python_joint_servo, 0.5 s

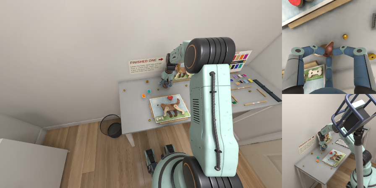R joints 12 39 84 3 48 -51, 538 -117 36, 0 0 -100, 79 61 0, 21, tips 0 -21 133, 16 10 132, -15 8 132. Torso joints 228. Base. Camera 46 195 665, 57 -12 -81, -21 -98 0
arm.servo_j([0.207, 0.676, 1.465, 0.051, 0.837, -0.898])
arm.gripper.move(0.021)
arm.move_thumb(0.000, -0.021, 0.133)
arm.move_index(0.016, 0.010, 0.132)
arm.move_middle(-0.015, 0.008, 0.132)
torso.move(0.228)
base.move(0.000, 0.000, 0.000)

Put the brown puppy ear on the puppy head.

arm.servo_j([0.208, 0.682, 1.458, 0.051, 0.839, -0.924])
arm.gripper.move(0.006)
arm.move_thumb(0.000, -0.018, 0.132)
arm.move_index(0.015, 0.007, 0.131)
arm.move_middle(-0.014, 0.007, 0.131)
